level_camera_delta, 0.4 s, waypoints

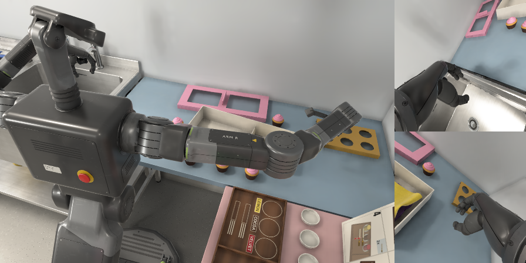R 485 743 798, 0 100 0, 37 0 93, 24, tips 15 27 125, 24 66 126, 7 67 125, -10 40 66, -21 39 60. L -491 651 1126, 0 100 0, -81 0 -58, 50, tips 15 -15 125, 24 -79 126, 7 -80 125, -9 -40 66, -21 -39 60. Base. Camera 857, 1 66 75, 100 -1 0

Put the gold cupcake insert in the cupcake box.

R496497497500500499499t500500500i500500500m500500500r500500499l500500499 L496500498500500500499t500500500i500500500m500500500r500500499l500500500 B509489502
